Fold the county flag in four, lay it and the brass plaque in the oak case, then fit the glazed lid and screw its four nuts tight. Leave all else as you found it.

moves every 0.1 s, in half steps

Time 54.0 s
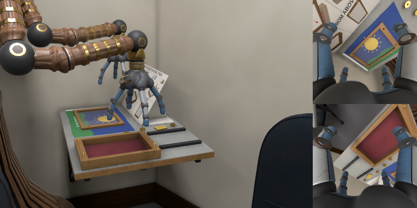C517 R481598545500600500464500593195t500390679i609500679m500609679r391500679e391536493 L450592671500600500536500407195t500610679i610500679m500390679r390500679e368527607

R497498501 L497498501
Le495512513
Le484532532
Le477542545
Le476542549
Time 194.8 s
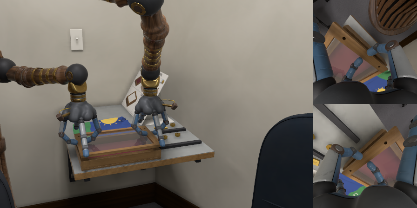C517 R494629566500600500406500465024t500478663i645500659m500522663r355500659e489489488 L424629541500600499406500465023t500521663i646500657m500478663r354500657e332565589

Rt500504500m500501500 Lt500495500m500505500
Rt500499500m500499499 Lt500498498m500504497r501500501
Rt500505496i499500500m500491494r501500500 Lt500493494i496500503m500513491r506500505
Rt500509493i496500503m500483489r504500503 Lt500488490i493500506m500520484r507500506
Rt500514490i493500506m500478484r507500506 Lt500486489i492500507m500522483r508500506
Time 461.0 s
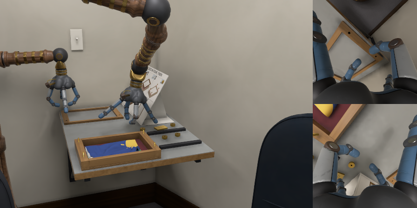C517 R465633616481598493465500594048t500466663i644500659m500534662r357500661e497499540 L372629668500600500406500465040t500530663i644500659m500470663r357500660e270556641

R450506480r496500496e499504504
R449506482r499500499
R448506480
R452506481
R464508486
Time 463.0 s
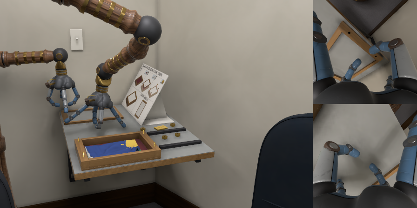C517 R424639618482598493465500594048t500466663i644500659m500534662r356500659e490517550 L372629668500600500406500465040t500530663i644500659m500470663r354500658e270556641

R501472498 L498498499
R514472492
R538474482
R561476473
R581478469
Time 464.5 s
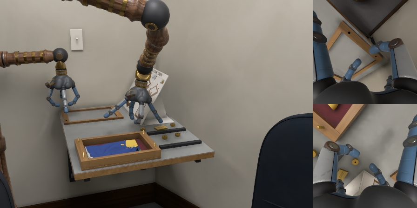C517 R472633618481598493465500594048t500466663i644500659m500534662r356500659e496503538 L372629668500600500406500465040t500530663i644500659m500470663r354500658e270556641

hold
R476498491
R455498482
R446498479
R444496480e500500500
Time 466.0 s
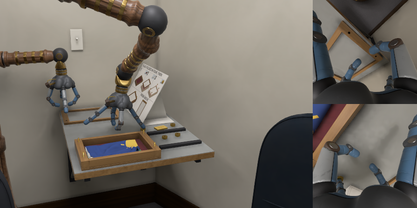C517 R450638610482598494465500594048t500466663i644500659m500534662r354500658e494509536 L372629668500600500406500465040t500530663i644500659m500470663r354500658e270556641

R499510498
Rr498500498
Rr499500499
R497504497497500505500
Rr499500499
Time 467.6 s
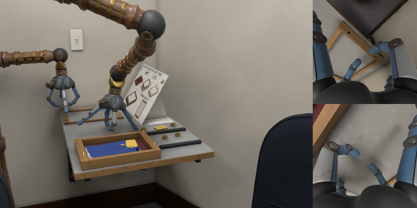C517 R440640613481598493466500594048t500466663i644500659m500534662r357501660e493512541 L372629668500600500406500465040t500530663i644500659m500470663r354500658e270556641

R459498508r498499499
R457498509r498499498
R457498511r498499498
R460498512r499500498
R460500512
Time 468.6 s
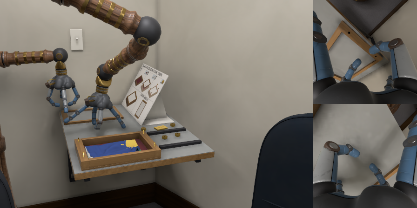C517 R424640618480598492466500594048t500466663i644500659m500534662r354500657e489518550 L372629668500600500406500465040t500530663i644500659m500470663r354500658e270556641

hold
R499496498r501500501
R499480498r501500501
R503466497
R520464490499498502500r497500497
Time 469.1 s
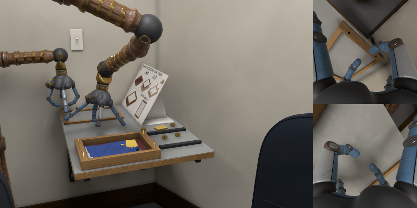C517 R425635618479597492465500594048t500466663i644500659m500534662r355500659e491516549 L372629668500600500406500465040t500530663i644500659m500470663r354500658e270556641

R538470482499496502500r498500498
R563474473499494504500
R582476467497494505500r498500498
R592480472497494505500e517458461
R596484485499496504500e513464473
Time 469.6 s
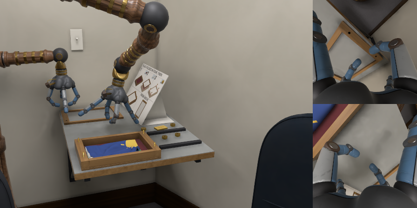C517 R443630611476597490461500592048t500466663i644500659m500534662r356500659e496505538 L372629668500600500406500465040t500530663i644500659m500470663r354500658e270556641

R598490506
R598496520
R594500528
R593500530
R583502525e498502528
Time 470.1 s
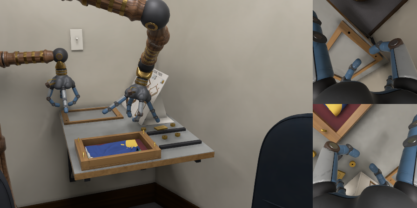C517 R472629617474596489460499592048t500466663i644500659m500534662r356500660e496503537 L372629668500600500406500465040t500530663i644500659m500470663r354500658e270556641

R572504522
R556510519
R540516513
R519510507
hold
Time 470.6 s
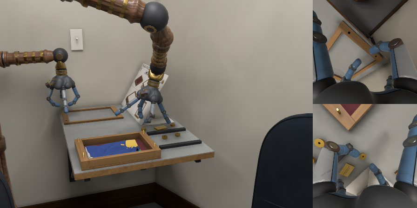C517 R484632621474596489460500592048t500466663i644500659m500534662r356500660e495505542 L372629668500600500406500465040t500530663i644500659m500470663r354500658e270556641

R498498499
hold
R498500499
R498512501
R498524501
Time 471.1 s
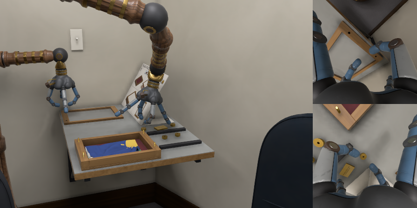C517 R484633621475596490460500592048t500466663i644500659m500534662r356500660e495506542 L372629668500600500406500465040t500530663i644500659m500470663r354500658e270556641

R498524499
R496516499
R489506497
R483500493e500498508
R478498490
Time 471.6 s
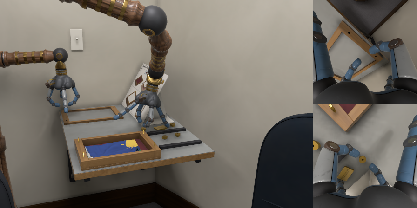C517 R482638620475596489460500592048t500466663i644500659m500534662r356500659e494508543 L372629668500600500406500465040t500530663i644500659m500470663r354500658e270556641

R471498488r497500497
R469498487r498500498
R467496487
R467498487r497500497
R469498488
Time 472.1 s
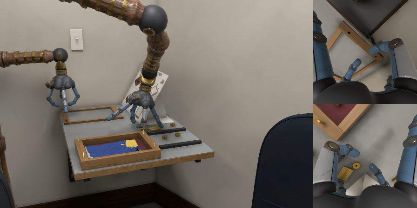C517 R474638617476596490460500592048t500466663i644500659m500534662r356500659e495508540 L372629668500600500406500465040t500530663i644500659m500470663r354500658e270556641

R479498492
Rr496500496
Rr497500497
Rr497500497
R495498497r496500496
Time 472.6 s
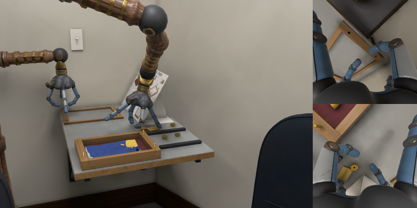C517 R472638616475596490460500592048t500466663i644500659m500534662r356500659e495508539 L372629668500600500406500465040t500530663i644500659m500470663r354500658e270556641

R485498492
R473498487r496500496
R468498485r496500495
R464498484e501500502
R462498484r496500495e501498504
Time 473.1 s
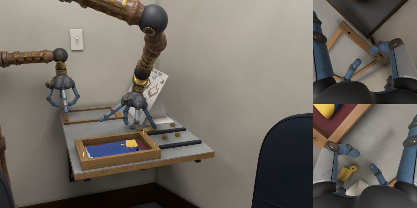C517 R466638614475596490460500592048t500466663i644500659m500534662r354500658e495507538 L372629668500600500406500465040t500530663i644500659m500470663r354500658e270556641

R460498485r494500493
R457498484
R457498484r494500492
R460498485r496500494
R464496486r495500494
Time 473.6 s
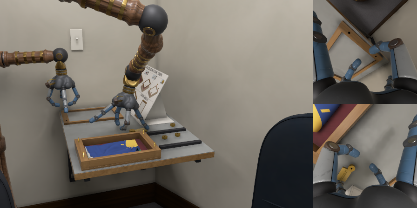C517 R454638609475596490460500592048t500466663i644500659m500534662r353500656e495508536 L372629668500600500406500465040t500530663i644500659m500470663r354500658e270556641

R479488492r495500493
R498480499r494500492
R514472506r496500496
R526468511500498500500r499500499
R543472516502496493500e508474512
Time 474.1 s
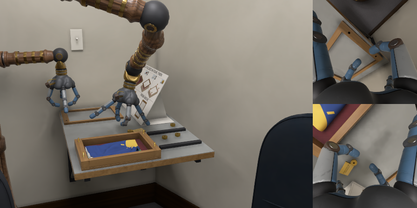C517 R457632611476597490460500591048t500466663i644500659m500534662r352500656e496504535 L372629668500600500406500465040t500530663i644500659m500470663r354500658e270556641

R554480521506496486500r501500501e507474517
R560494526511494480500e505478517
R558504526511490476500e503486518
R553508524511490476500r500500499e501494516
R544508520510494478500
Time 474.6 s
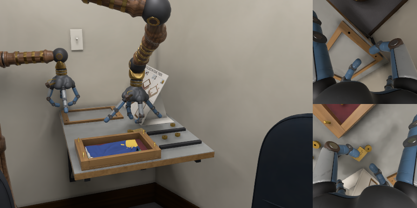C517 R474632618495600497453500588048t500466663i644500659m500534662r356500659e497499538 L372629668500600500406500465040t500530663i644500659m500470663r354500658e270556641

R524504511508496485500r499500499
hold
Rr497500497
Rr496500496
R498500499
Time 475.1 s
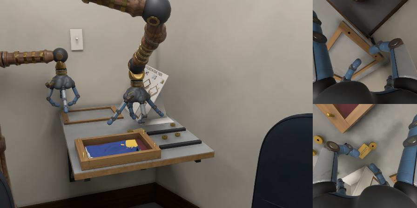C517 R476633619500600500452500588048t500466663i644500659m500534662r358500661e497499538 L372629668500600500406500465040t500530663i644500659m500470663r354500658e270556641

R501518498500496500500r497500497
R503536497500492500500
R506544498500490500500e488542502
R506540498500490500500r497500497e484552490
R501530498e487542491
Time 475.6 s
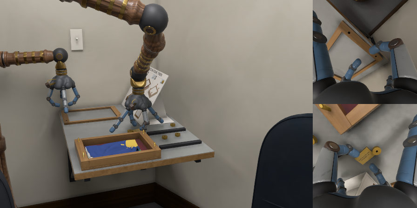C517 R478642619499600499446500584048t500466663i644500659m500534662r359500662e495507538 L372629668500600500406500465040t500530663i644500659m500470663r354500658e270556641

R499520498501498498500r497500497
R499514498r497500497
R498514499r497500497
Rr497500497
R498500499r497500497
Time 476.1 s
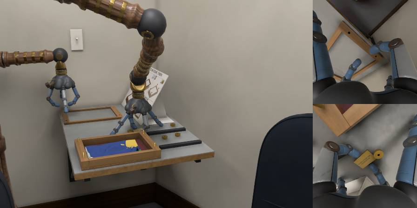C517 R478646619500600500445500584048t500466663i644500659m500534662r362500665e494511538 L372629668500600500406500465040t500530663i644500659m500470663r354500658e270556641

hold
Rr495500496
Rt500502500i502500498m500497500r491500492
Rt500504500m500495500
Rt500504500
Ri502500498m500496500
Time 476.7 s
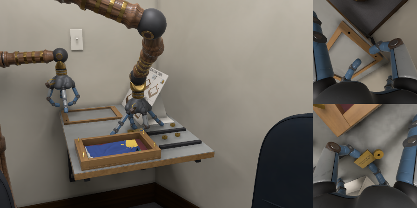C517 R478646618500600500445500584042t500469663i644500660m500531662r358500661e494511538 L372629668500600500406500465040t500530663i644500659m500470663r354500658e270556641

Rt500502500m500496500
Rt500506500m500495500
Rt500505500m500501500
Rt500500499m500499499r496500496
Rt500502497i501500499m500493496r498500498
Rt500506495i497500502m500486492r501500501
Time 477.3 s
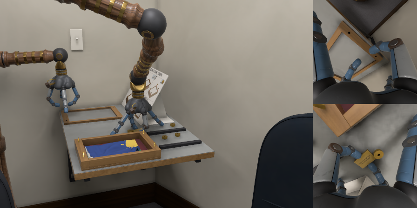C517 R478646618500600500445500584036t500473662i643500660m500528663r359500662e494511538 L372629668500600500406500465040t500530663i644500659m500470663r354500658e270556641

Rt500508495i493500505m500485491r505500504
Rt500506497i493500505m500490495r506500504
Rt500504498m500493496
Rm500494497r504500502
Ri502500499r506500504
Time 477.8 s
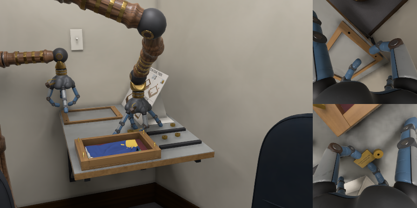C517 R478646618500600499445500584034t500473662i633500668m500526662r365500666e494511538 L372629668500600500406500465040t500530663i644500659m500470663r354500658e270556641

Ri503500498r507500504
R499490498m500493496
R499478498
R498466494
R500456487t500506497m500491495r501500501
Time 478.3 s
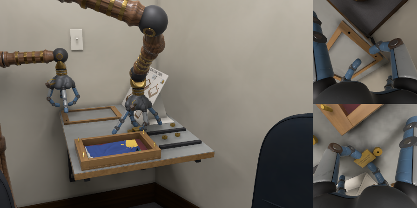C517 R478641618500600500445500584033t500473663i635500667m500526662r372500670e495508537 L372629668500600500406500465040t500530663i644500659m500470663r354500658e270556641

R504440478r502500502
R507428469t500507496i499500501m500490494r503500502e515446468
R506430452501502502500t500508495i498500501m501489493r504500502e513444454
R502442432501506502500m501488493r504500502
R496468411500510500500t500509494i498500501m500487492r504500502
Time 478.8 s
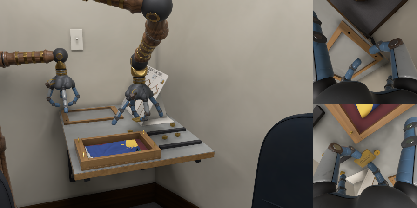C517 R480626607500600501447500585033t500473663i633500668m500526663r376500673e498495523 L372629668500600500406500465040t500530663i644500659m500470663r354500658e270556641

R488490399498512501500i494500504m500486492r504500502
R486502393498514501500t500510494i492500505m500485491r505500503
R487504395500514500500e482488413
R486504393500514500500t500511493i495500503r504500502
R486506398498514501500i495500503m501485490r504500502
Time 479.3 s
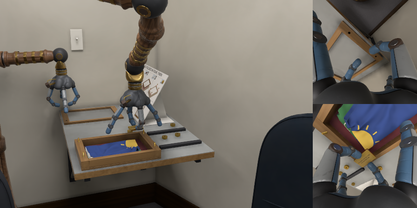C517 R477626576500600501459500591033t500474663i625500673m500526663r382500676e493491497 L372629668500600500406500465040t500530663i644500659m500470663r354500658e270556641

R487516410498512501500
R489530430500510500500
R494546460500506500500
R497554484
R497546497
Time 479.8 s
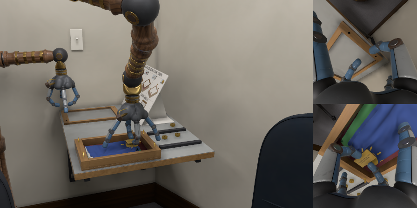C517 R475636564500600500465500594033t500474663i622500675m500526663r384500677e487497486 L372629668500600501406500465040t500530663i644500659m500470663r354500658e270556641

R498532499
R498522499i499500500m500484490
R498518499
R498510499
Ri495500502
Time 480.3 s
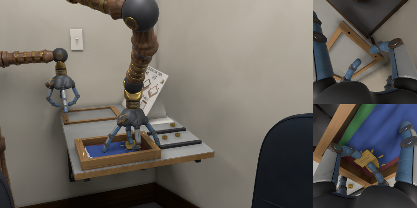C517 R475642563499600500465500594033t500474663i623500674m500526663r384500677e486501488 L372629668500600501406500465040t500530663i644500659m500470663r354500658e270556641

hold
hold
Ri493500503
R498498499500500500500
hold
hold
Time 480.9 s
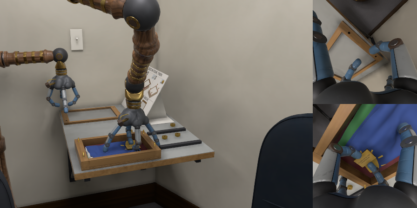C517 R475642563497600499465500594033t500474663i619500675m500526664r384500677e487501489 L372629668500600500406500465040t500530663i644500659m500470663r354500658e270556641

hold
hold
R498498499500500500500
hold
hold
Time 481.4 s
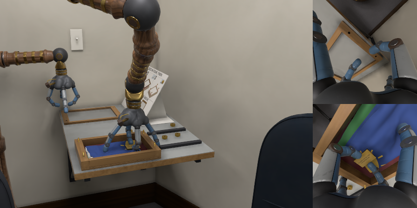C517 R475642563496600498465500594033t500474663i618500675m500526664r384500677e487501489 L372629668500600500406500465040t500530663i644500659m500470663r354500658e270556641

hold
hold
Rt500507495i505500498m500489492r494500497
Rt500499498i515500492m500500497r482500490
Rt500493500i521500487m500507499r478500487
Rt500492500m500509500r481500487
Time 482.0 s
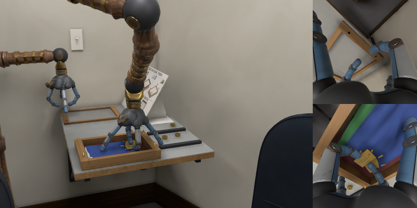C517 R475642564497600499465500594039t500470663i634500667m500528662r366500667e487501489 L372629668500600500406500465040t500530663i644500659m500470663r354500658e270556641

Ri514500489r486500489
Rt500498500i509500493m500504501r490500492
Rm500501500
hold
R499492498501500496500
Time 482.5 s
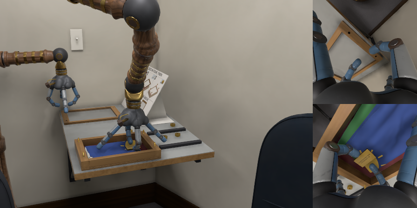C517 R475642563497600499465500594048t500466663i646500658m500534663r354500657e487501489 L372629668500600500406500465040t500530663i644500659m500470663r354500658e270556641

R500482500504500493500
R498470501
R498460499
R497440503
R495428510500498500500
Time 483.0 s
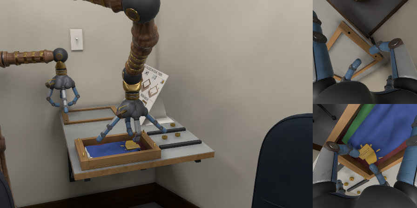C517 R475633564500600500465500594048t500466663i646500658m500534663r354500657e487495485 L372629668500600500406500465040t500530663i644500659m500470663r354500658e270556641

R485440527500488500500
R477464549500476500500
R470484568500468500500
R469494576500464500500
R466496579500464500500
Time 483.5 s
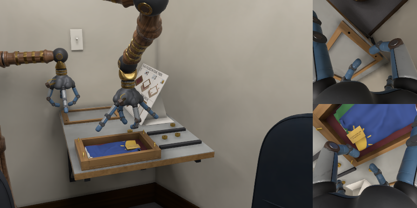C517 R469624578500600501445500583048t500466663i646500658m500534663r354500657e494490499 L372629668500600500406500465040t500530663i644500659m500470663r354500658e270556641

R465496578500464500500
R465496578502464499500
R468496579502464499500
R468496579502464499500
R468496579502464499500
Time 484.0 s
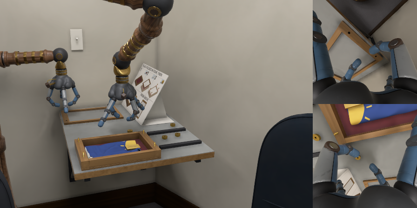C517 R461624600500600501419499559048t500466663i646500658m500534663r354500657e499491524 L372629668500600501406500465040t500530663i644500659m500470663r354500658e270556641

R466496579502464499500
R465494578502464499500e497496601
R467494577501466498500
R468496579502466499500
R468498579502464499500
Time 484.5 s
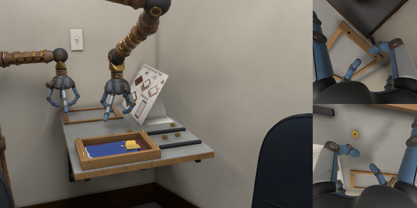C517 R452623623500600502404500529048t500466663i646500658m500534663r354500657e498491551 L372629668500600500406500465040t500530663i644500659m500470663r354500658e270556641

R469500578502464499500 L498500499
R474504585500470500500 L498502499
R480508592500474500500 L498504499
R484514597502476499500e465516590 L498506499
R485518601502478499500e460520588 L498506499
